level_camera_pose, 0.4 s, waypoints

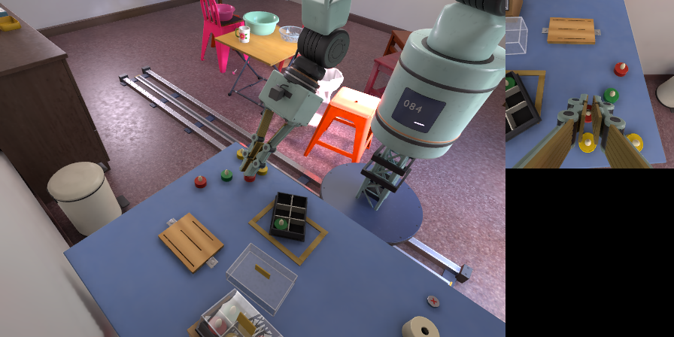R 22 531 515, -44 83 -34, -62 0 79, 8. Camera 588, 4 72 69, 100 -6 0
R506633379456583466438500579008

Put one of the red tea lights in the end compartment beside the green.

R514623366457583464436500577007
